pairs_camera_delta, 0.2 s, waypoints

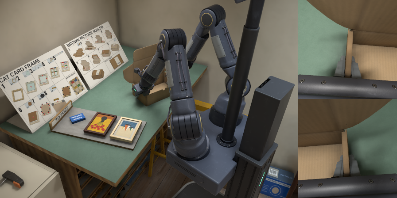R 126 -100 1679, -31 44 84, 81 -34 47, 9. L -60 -21 1567, -31 42 85, 82 -34 47, 9. Base. Camera 1803, 0 -81 -58

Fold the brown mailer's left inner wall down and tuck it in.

R: position x=-16 y=+0 z=+1 rotation rx=+0.4 ry=-2.1 rz=-1.0 grip=-1 | L: position x=-11 y=+5 z=-4 rotation rx=+0.1 ry=-1.4 rz=-1.0 grip=-2 | base forward=+0 left=+0 turn_left=+0.0
